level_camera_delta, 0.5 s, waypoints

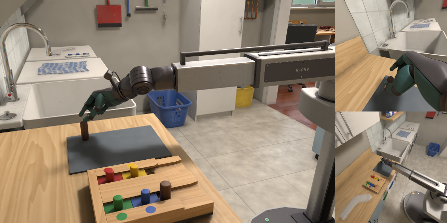R -270 368 865, -63 68 -37, -50 0 87, 19, tips 15 21 122, 15 74 123, 6 36 87, -8 31 78, -18 32 70. Base. Camera 1339, 0 38 93, 100 0 0

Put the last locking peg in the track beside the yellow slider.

R501531501500500500499t500500500i500500500m500500500r500500499l500500500 B500500500
